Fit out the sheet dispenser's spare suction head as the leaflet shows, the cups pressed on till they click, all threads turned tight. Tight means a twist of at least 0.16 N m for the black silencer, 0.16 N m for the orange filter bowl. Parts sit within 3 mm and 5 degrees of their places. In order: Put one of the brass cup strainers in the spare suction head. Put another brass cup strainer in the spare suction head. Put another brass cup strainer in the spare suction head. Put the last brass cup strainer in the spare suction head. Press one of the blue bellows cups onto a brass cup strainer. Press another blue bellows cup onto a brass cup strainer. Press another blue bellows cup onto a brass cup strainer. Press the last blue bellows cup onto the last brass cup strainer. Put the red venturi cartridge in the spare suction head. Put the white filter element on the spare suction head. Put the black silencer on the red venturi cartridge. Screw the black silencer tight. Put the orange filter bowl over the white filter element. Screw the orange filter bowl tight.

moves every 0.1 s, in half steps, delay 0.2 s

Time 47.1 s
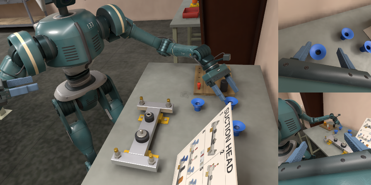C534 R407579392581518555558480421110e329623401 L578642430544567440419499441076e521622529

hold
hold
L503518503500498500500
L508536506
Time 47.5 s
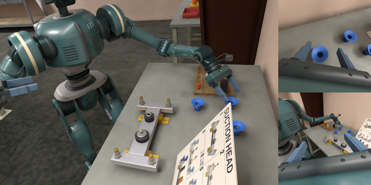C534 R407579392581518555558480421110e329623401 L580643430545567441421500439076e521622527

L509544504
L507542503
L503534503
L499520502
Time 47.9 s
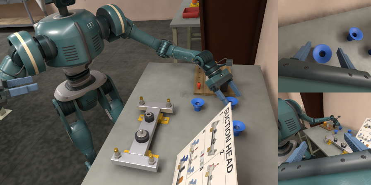C534 R407579392581518555558480421110e329623401 L581648431546567442421500438076e520623527

L500510500
hold
hold
L498500499498500499470
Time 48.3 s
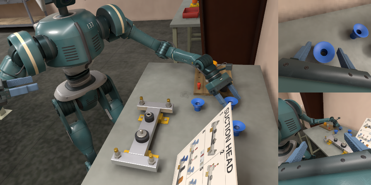C534 R407579392581518555558480421110e329623401 L582654431546567442421500438076e519625527

hold
hold
hold
hold
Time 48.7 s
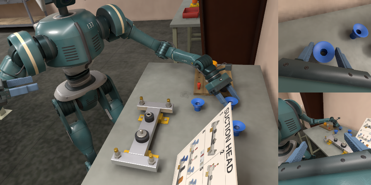C534 R407579392581518555558480421110e329623401 L582654431546566441421500438059e518625527

hold
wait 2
L500488500
L495474502500502500500
L465452509502512501500
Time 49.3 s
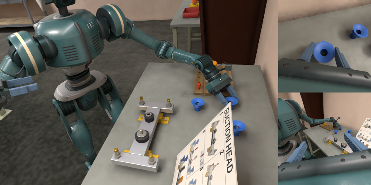C534 R407579392581518555558480421110e329623401 L582654431546567441421500438057e518625527

L430434515502522501500
L412430520499526502500
L406434519499528502500
L401442521500528500500e501478553
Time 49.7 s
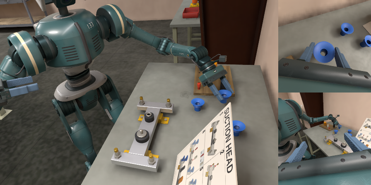C534 R407579392581518555558480421110e329623401 L572642433540567437415500447057e520622533

L398450522500528500500e498478549
L390460525501528503500e495476550
L387470526501528503500
L386484526502528501500
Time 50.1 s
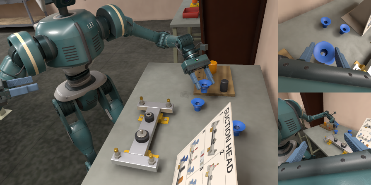C534 R407579392581518555558480421110e329623401 L550630438526567430406500465057e520617545

L385492527500528500500
L392502526499528502500
L404508523499524502500
L431510517500518500500
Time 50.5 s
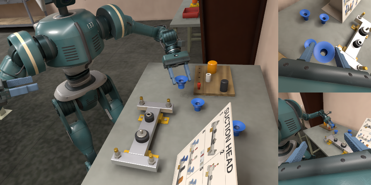C534 R407579392581518555558480421110e329623401 L526627444512567427401500484057e518612555

L458508510502510501500
L480504504
L493502501500502500500
hold
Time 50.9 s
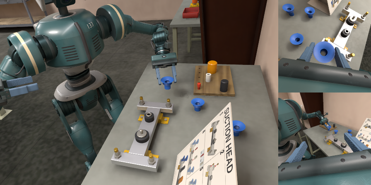C534 R407579392581518555558480421110e329623401 L514628448504567426400500495057e516609561

hold
L502502477
L501504454
L500504441
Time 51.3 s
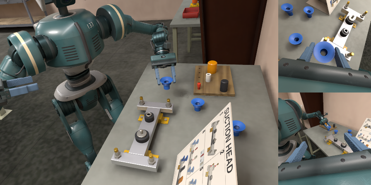C534 R407579392581518555558480421110e329623401 L513629447503567426400500495057e516609561

L498502440
L497502448
L498504460
L500506476
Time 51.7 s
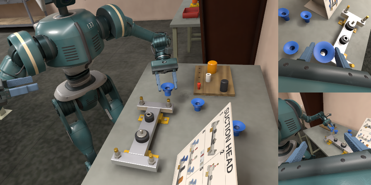C534 R407579392581518555558480421110e329623401 L513629436503567426400500495057e518619547

L500510489
L499518497
L500524500
L500530500
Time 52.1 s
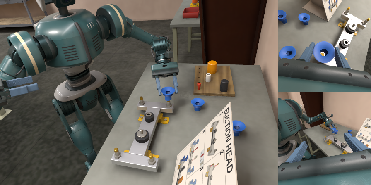C534 R407579392581518555558480421110e329623401 L513631430503567426400500495057e517622540

L500530500
L500520500
hold
hold
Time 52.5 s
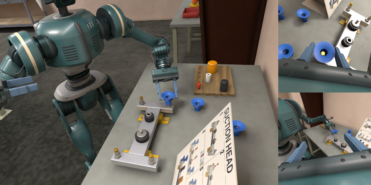C534 R407579392581518555558480421110e329623401 L513636430503567426400500495057e516624542

hold
L500502500
L500506500
L500510500
L500512500
L500516500
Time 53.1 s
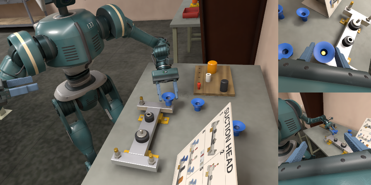C534 R407579392581518555558480421110e329623401 L513638430503567426400500495057e515624542

L500522500
L500526500
L500532500
L500534500
